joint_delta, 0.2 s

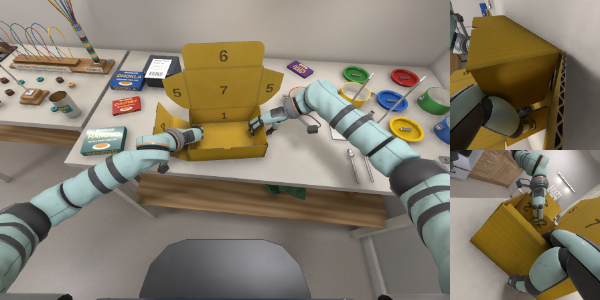R joints 48 39 -39 75 123 -79 -47, 514 -118 26, 0 22 -97, -1 97 22, 32, tips 13 21 104, 17 66 105, 4 66 105. L joints 31 40 -46 111 24 -51 -11, 519 110 32, 77 19 -61, -23 97 1, 0, tips 10 -32 104, 18 -41 105, 4 -42 104. Torso joints 259. Base. Head 0 52. Camera 122 0 551, 53 0 -85, 0 -100 0

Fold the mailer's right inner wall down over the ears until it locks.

R500500500499500500499513t500493500i501506499m500506499 L499498499498494502499500t506470484i497518490m501509495 B500500500
